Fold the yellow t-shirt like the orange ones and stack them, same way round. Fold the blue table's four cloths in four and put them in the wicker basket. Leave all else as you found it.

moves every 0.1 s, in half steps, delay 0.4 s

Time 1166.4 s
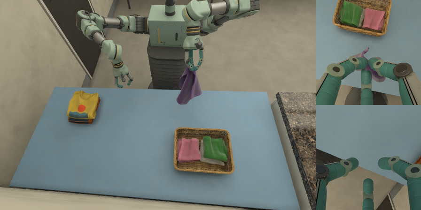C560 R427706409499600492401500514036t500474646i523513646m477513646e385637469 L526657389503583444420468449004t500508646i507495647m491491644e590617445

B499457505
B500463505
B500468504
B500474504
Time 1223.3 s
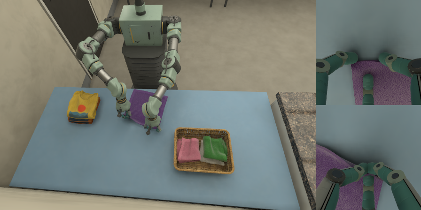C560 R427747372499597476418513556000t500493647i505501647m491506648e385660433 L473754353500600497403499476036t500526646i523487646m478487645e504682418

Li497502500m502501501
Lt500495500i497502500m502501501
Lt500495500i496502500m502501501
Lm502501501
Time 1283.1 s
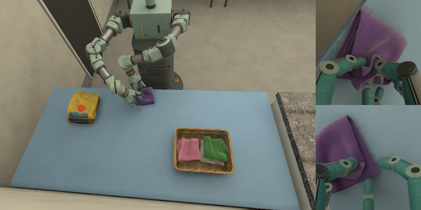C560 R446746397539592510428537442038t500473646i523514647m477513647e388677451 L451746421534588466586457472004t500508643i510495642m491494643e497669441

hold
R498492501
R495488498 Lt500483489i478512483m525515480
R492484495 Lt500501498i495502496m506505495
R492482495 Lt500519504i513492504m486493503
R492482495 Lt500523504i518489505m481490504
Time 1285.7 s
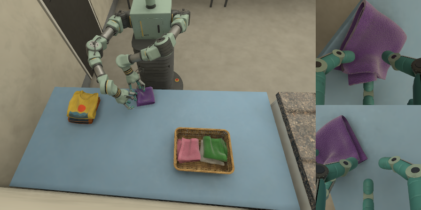C560 R438734390539592510428537442038t500473646i523514647m477513647e390671450 L448744421533588466585457472049t500532647i528484647m472484647e495668442

R451472516500512506500 L480498499
R443468519503514507500 L477500500
R437466519503516507500 L474500499
R439466519501516508500 L474500499
R439468519501514508500 L476498498
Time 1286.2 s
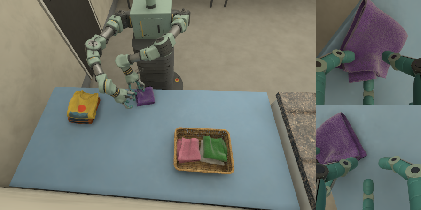C560 R435733390537592509426536443038t500473646i523514647m477513647e388670451 L447744421533588467586457472049t500532647i528484647m472484647e493668443

R449472517501512508500 L478498498
R459476515502510506500 L482498498
R474484512
R488490507
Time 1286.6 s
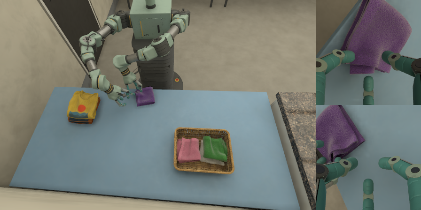C560 R425728393534594507420533450038t500473646i523514647m477513647e381665455 L443744420534588467585457472049t500532647i528484647m472484647e489669445

hold
hold
hold
hold
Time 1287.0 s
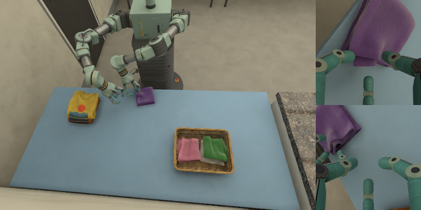C560 R417725395532595506416531455038t500473646i523514647m477513647e376662459 L439744420534588467585457472049t500532647i528484647m472484647e486670446

hold
R492486512500504504500 L499486503502500499500t500503500i503498500m497498500
R481476522498510507500 L497472503505502502500
R466462534498516511500 L497460503508502504500
R459456543498520511500 L499452503510504505500
R454452549497522514500 L506454500514508508500
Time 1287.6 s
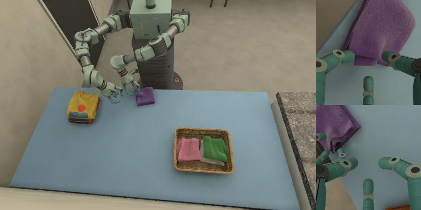C560 R417724395532595506416531456038t500473646i523514647m477513647e376662459 L439744420533588466585457472049t500532647i528484647m472484647e486670446

R450454555497526516500e457456550 L516458496518514513500
R450456559498528518500 L534462494520520518500
R447458565499530520500 L554466490523524521500
R452462567499530520500 L572472488524528523500
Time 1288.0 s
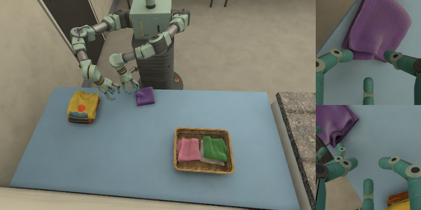C560 R411719400527596502411526463038t500473646i523514647m477513647e371658463 L438739420532590470586459468055t500535647i531482647m469482647e487667446

R455466568499530520500 L581478487524530523500
R461470566497530516500 L583490488522532524500
R466474564497528514500 L579502489517532523500
R474478561496526512500 L577514490515532524500
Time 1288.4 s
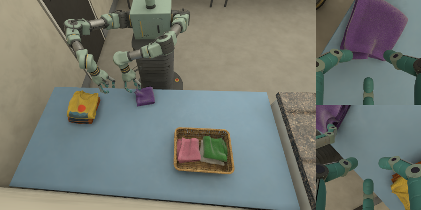C560 R402713409517598498404516477038t500473646i523514647m477513647e363651473 L443734419521595477585471456055t500535647i531482647m469482647e497664442

R479482557498524511500 L574522493513532523500
R485484552497522510500 L571530495512528521500
R490486547499518509500 L567532496511526519500
R494490541498516507500 L557534498510522515500
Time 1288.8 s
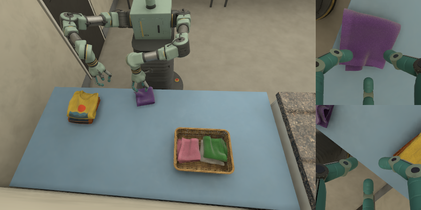C560 R396708419508600494401507492038t500473646i523514647m477513647e356646482 L455732417505599486578488439055t500535647i531482647m469482647e519665437

R496492534498514507500 L549530499507518512500
L532520501505512509500
R500496513
hold
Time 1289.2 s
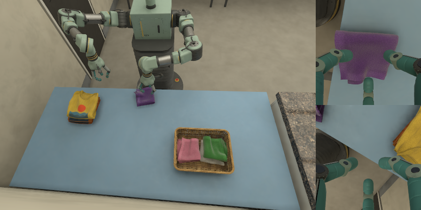C560 R393706427502600492400502504038t500473646i523514647m477513647e352644489 L465737416492599494568501427055t500535647i531482647m469482647e537671435

hold
hold
L504506505500502500500
L503516507
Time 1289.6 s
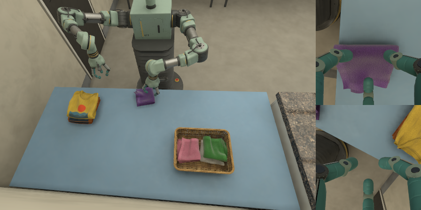C560 R392706430499600491400500509038t500473646i523514647m477513647e351643492 L470741416487599498563507422055t500535647i531482647m469482647e546676436

L504528511500504500500
L504534509
L503538507
L502538506498502501500
L503536503
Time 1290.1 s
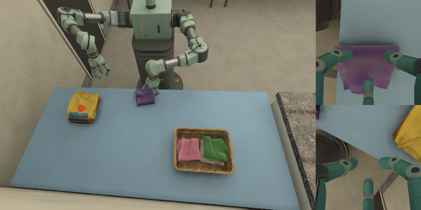C560 R392706430499600491400500509038t500473646i523514647m477513647e351643492 L470741416487599498562507422055t500535647i531482647m469482647e546677436

L503530503
L503518503
hold
L501502502
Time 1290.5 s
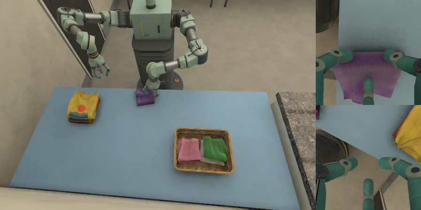C560 R392706430499600491400500509038t500473646i523514647m477513647e351643492 L471748417487599498561507421055t500535647i531482647m469482647e546680436

hold
hold
hold
hold
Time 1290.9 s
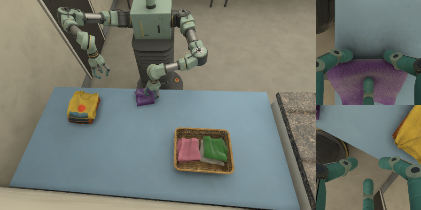C560 R392706430499600491400500509038t500473646i523514647m477513647e351643492 L471752417486599498561506421055t500535647i531482647m469482647e546683436

L503502503
L503504503
L503506501
L503506501
L503506501
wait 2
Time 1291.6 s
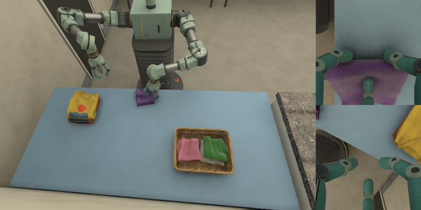C560 R392706430499600491400500509038t500473646i523514647m477513647e351643492 L471753417486599497561506421055t500535647i531482647m469482647e546684436

hold
hold
Lt500495500i496503500m504502500
hold
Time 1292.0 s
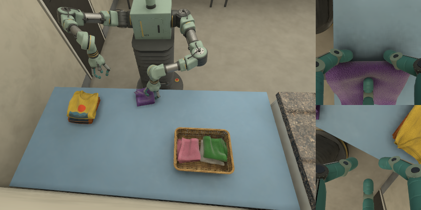C560 R392706430499600491400500509038t500473646i523514647m477513647e351643492 L471753417486599497561506421055t500535647i531482647m469482646e546684436

Lt500495500i496503500
Lt500495500i496502500m504502500
L503504503t500495500i496502500
Lt500495500i496502500m499500500
Lt500495500i496502500m499500500
Lt500495500i496502500
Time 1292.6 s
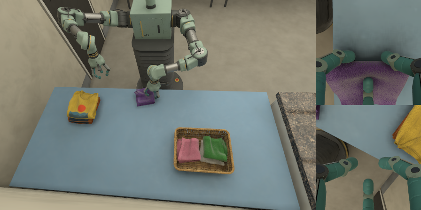C560 R392706430499600491400500509038t500473646i523514647m477513647e351643492 L471753417486599497561506421049t500531647i528484647m470482646e547684436

Lt500495500i496502500
Lt500495500i496502500m499500501
Lt500495500i496503500
Lt500495500i496503500
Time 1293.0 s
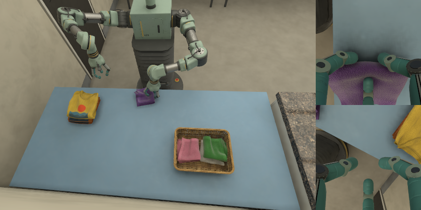C560 R392706430499600491400500509038t500473646i523514647m477513647e351643492 L471753417486599497561506421042t500525647i523487647m470482646e547684436

L501504502t500495500i496503500
Lt500495500i495502500
Lt500495500i495502500
Lt500494500i495502500
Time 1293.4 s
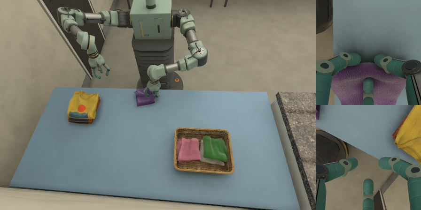C560 R392706430499600491400500509038t500473646i523514647m477513647e351643492 L471753417486599497561507421035t500519647i519489647m470482646e547684436

L503504503t500494500i495503500
Lt500494500i495503500
Lt500494499i495503499
Lt500493499i494504499
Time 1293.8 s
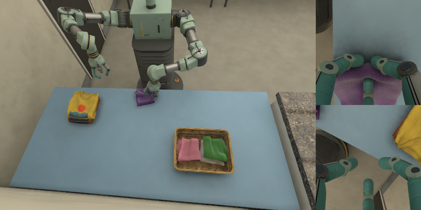C560 R392706430499600491400500509038t500473646i523514647m477513647e351643492 L471753417486599497561507421027t500513647i514492647m470482646e546684436

Lt500492499i493505499
Lt500492496i491507495m507504499
Lt500479487i475517481m524514491
Lt500468476i463524465m537522479
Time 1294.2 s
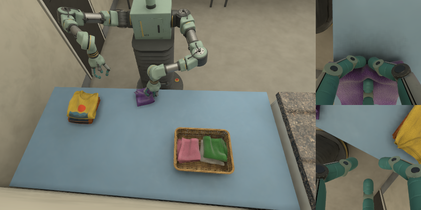C560 R392706430499600491400500509038t500473646i523514647m477513647e351643492 L471753417486599497561507421022t500508648i511493648m470482646e547684436

Lt500467474i462527460m537522476
Lt500472477i467525463m531518479
Li467525464
hold
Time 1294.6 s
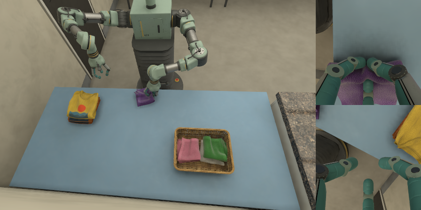C560 R392706430499600491400500509038t500473646i523514647m477513647e351643492 L471753417486599497561507421016t500505648i508491648m474484645e547684436

L501504502
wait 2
L503506503
hold
L503504503
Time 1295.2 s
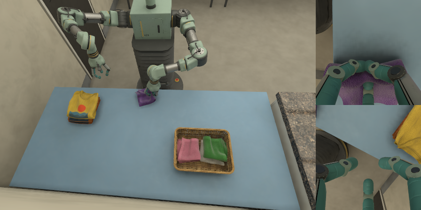C560 R392706430499600491400500509038t500473646i523514647m477513647e351643492 L471754417486599497561506421005t500500645i503492646m480488643e546684436

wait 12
L501490502
L501482502502500499500
L499468503
L496458501502500499500
L493446498501500502500t500477483i472523472m524514486
L489442498500502506500t500482488i477520480m517510492
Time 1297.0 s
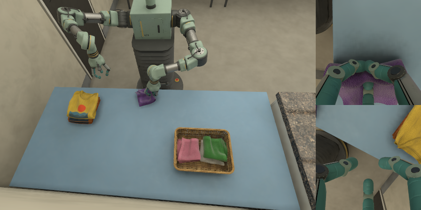C560 R392706430499600491400500509038t500473646i523514647m477513647e351643492 L471753417486599497561506421005t500500645i503492646m480488643e546684436

L485438493499504509500t500487492i484516487m510506496
L482440492499506509500
L481444490499508509500i483516486
L479448491499508509500m512507495
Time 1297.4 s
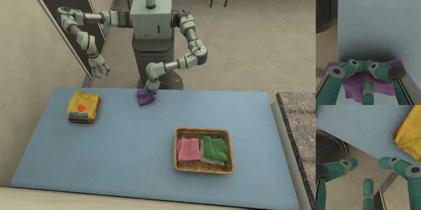C560 R392706430499600491400500509038t500473646i523514647m477513647e351643492 L470747417486599498560507421005t500500645i503492646m480488643e546681436

L482454492
L485464493500504506500
L492476495
L495486498499502503500
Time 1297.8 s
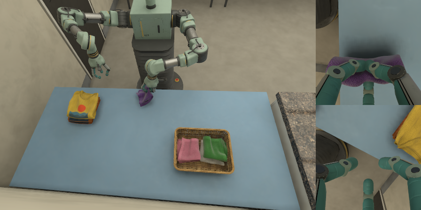C560 R392706430499600491400500509038t500473646i523514647m477513647e351643492 L467738415481598499557510419006t500501645i504492647m479488644e545677436

hold
hold
hold
hold
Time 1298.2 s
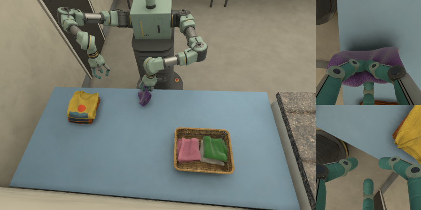C560 R392706430499600491400500509038t500473646i523514647m477513647e351643492 L464733414478598499555512417007t500501645i504492647m479489644e544674436

hold
L503480501498502501500
L503464501
L504442499497504503500
L502430495497506503500
L503420490497508503500
L503416484495508504500
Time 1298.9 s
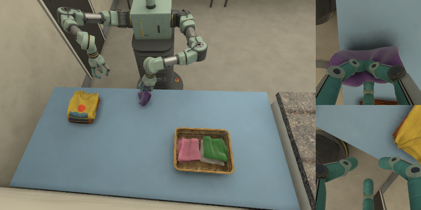C560 R392706430499600491400500509038t500473646i523514647m477513647e351643492 L463732414478598499555511417007t500501645i504492647m479489644e544674436

L509410478495508504500
L518408468493508503500
L534408453493508503500
L546412440490508502500
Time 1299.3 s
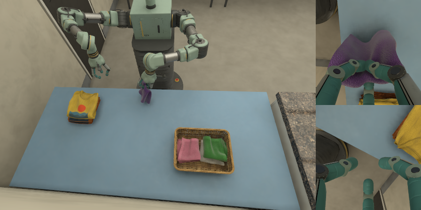C560 R392706430499600491400500509038t500473646i523514647m477513647e351643492 L464723413477597498552510415007t500501645i504492647m479489644e544668437

L555424430491506504500
L560436426491506504500
L561452424491506504500
L559460424490504502500
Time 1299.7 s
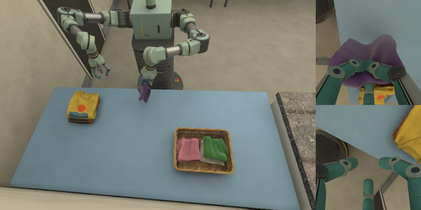C560 R392706430499600491400500509038t500473646i523514647m477513647e351643492 L465709408475597496548508413007t500501645i504492647m479489644e545660438

L557470425492504501500
L555476426492502501500
L553482431492502501500
L550486434492502501500
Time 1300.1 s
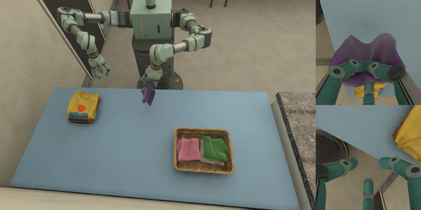C560 R392706430499600491400500509038t500473646i523514647m477513647e351643492 L473699397473596492545505411007t500501645i504492647m479489644e547654440

L545490443
L537492452494502502500
L527496469
hold
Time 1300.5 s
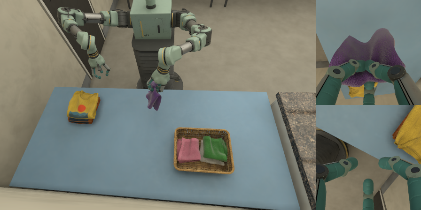C560 R392706430499600491400500509038t500473646i523514647m477513647e351643492 L482694383472595488543502410007t500501645i504492647m478489644e546653441

hold
hold
hold
hold
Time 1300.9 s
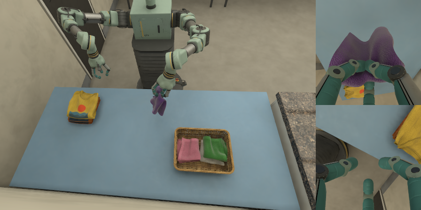C560 R392706430499600491400500509038t500473646i523514647m477513647e351643492 L488693374471595486542499409007t500501645i504492647m478489644e544653440

hold
hold
hold
hold
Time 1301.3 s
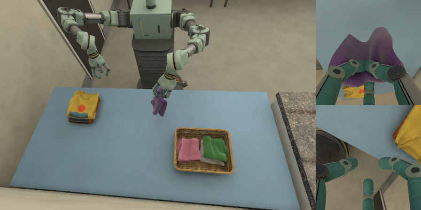C560 R392706430499600491400500509038t500473646i523514647m477513647e351643492 L489693374471595486542499409007t500501645i504492647m478489644e544653440

hold
hold
hold
hold
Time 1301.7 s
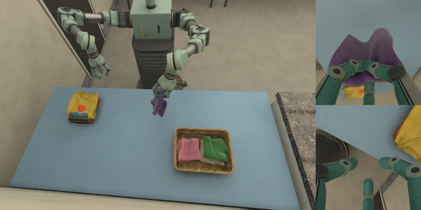C560 R392706430499600491400500509038t500473646i523514647m477513647e351643492 L489693374471595486542499409007t500501645i504492647m478489644e544653440

hold
hold
hold
hold
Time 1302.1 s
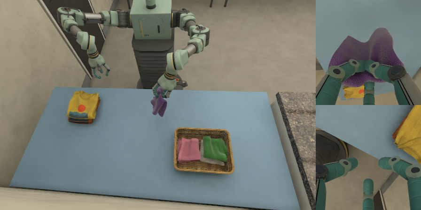C560 R392706430499600491400500509038t500473646i523514647m477513647e351643492 L489693374471595486542499409007t500501645i504492647m478489644e544653440

hold
hold
B505504500
B515511500
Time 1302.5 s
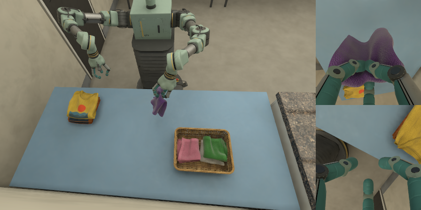C560 R392706430499600491400500509038t500473646i523514647m477513647e351643492 L489693374471595486542499409007t500501645i504492647m478489644e544653440

B526520500
B536527500
B544533500
B550537500
B551539500
B551538500
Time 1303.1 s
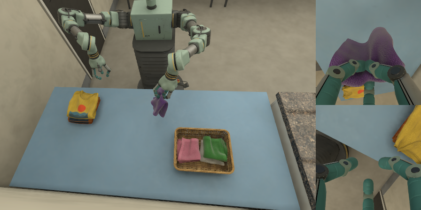C560 R395706426499600491400500509038t500473646i523514647m477513647e355643486 L491692370471595485542498409007t500501645i504492647m478489644e547653435

B547536500
B542532500
B534526500
B524518500
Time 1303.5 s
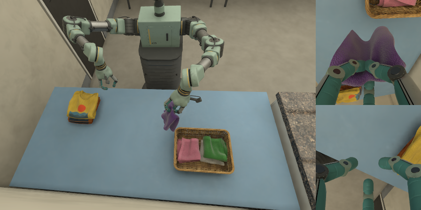C560 R408706404499600492400500509038t500473646i523514647m477513647e367643467 L505694348471595486542499409007t500501645i504492647m478489644e559653415

B513510500
hold
R495496508
hold
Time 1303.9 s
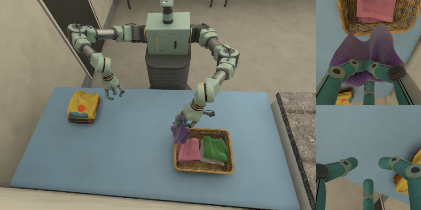C560 R420706386499600492400499509038t500473646i523514647m477513647e378643449 L517694330471595486542499409007t500501645i504492647m478489644e571653397

hold
hold
hold
hold
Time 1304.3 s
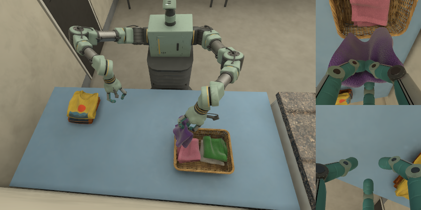C560 R422706384499600491400500509038t500473646i523514647m477513647e380643446 L518693327471595485542499409007t500501645i504492647m478489644e574653393

hold
L500496506
L501498504
hold
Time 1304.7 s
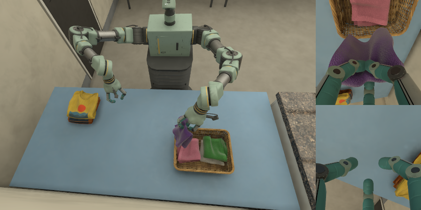C560 R422706383499600492400500509038t500473646i523514647m477513647e380643445 L518694326471595486542499409007t500501645i504492647m478489644e573653393

hold
R503498501
hold
hold
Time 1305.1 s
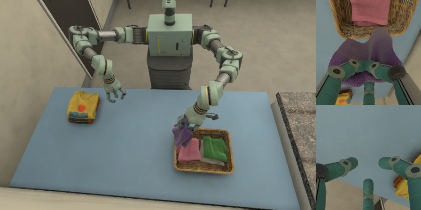C560 R422706383499600491400500509038t500473646i523514647m477513647e380643445 L518693327471595486542499409007t500501645i504492647m478489644e573653393

hold
hold
hold
hold
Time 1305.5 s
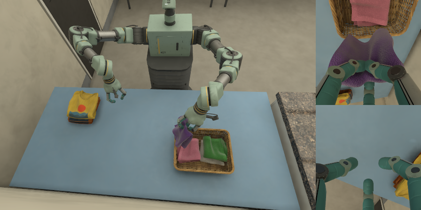C560 R422706383499600491400500509038t500473646i523514647m477513647e380643445 L518693327471595486542499409007t500501645i504492647m478489644e573653393

hold
L494498502
L485498499501500502500
L473500497503500503500
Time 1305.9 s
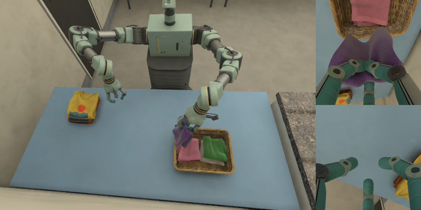C560 R422706383499600491400500509038t500473646i523514647m477513647e380643445 L518693327471595486542499409007t500501645i504492647m478489644e573653393

L467500493
L463504493504500505500
L462506491
L460508489502500506500
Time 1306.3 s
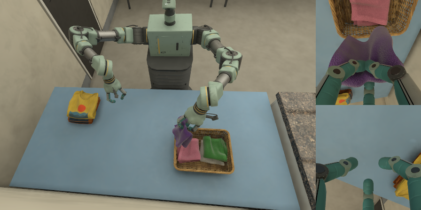C560 R422706383499600491400500509038t500473646i523514647m477513647e380643445 L517693326471595486542499409007t500501645i504492647m478489644e572653393

L460510489502500506500
L457518488505502507500
L456526486505502507500
L459536488507502506500
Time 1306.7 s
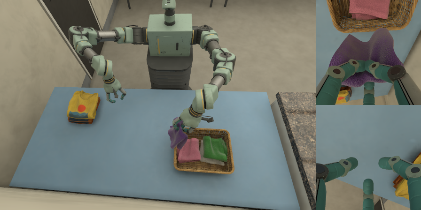C560 R422706383499600491400500509038t500473646i523514647m477513647e380643445 L511694325469594488542502409007t500501645i504492647m478489644e565654392

L466544494505500507500
L480552499504500505500e422542502
L496558501504500505500e479542495
L511560500e488540492
